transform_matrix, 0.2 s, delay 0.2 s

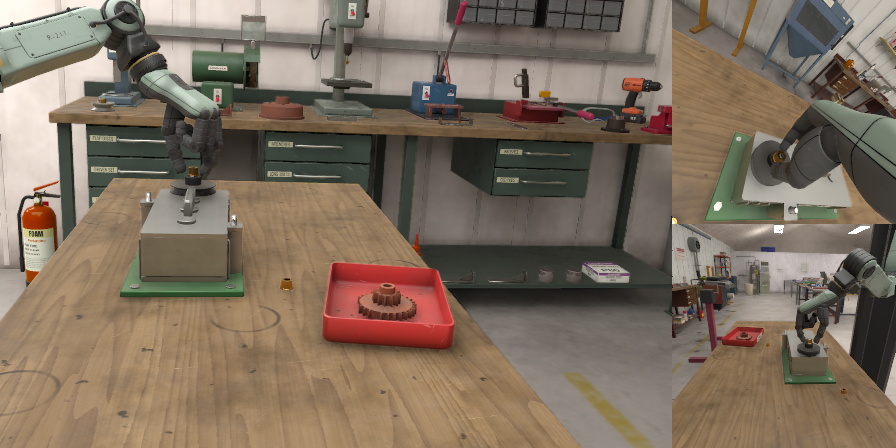R 478 -344 137, -1 0 -100, -2 -100 0, 12, tips 20 34 149, 20 78 150, 9 53 78, -13 51 70. Base. Camera -639 -775 364, 95 15 -26, 17 -98 6
matrix: 1.000 -0.018 -0.009 0.478 -0.018 -1.000 0.000 -0.344 -0.009 0.000 -1.000 0.137; gripper: 0.012; thumb: 0.020 0.034 0.149; index: 0.020 0.078 0.150; middle: 0.009 0.053 0.078; ring: -0.013 0.051 0.070
base: 0.000 0.000 0.000

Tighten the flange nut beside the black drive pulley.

matrix: 0.875 0.484 0.001 0.478 0.484 -0.875 -0.002 -0.344 -0.001 0.002 -1.000 0.137; index: 0.021 0.079 0.150; middle: 0.008 0.053 0.087; ring: -0.013 0.048 0.079
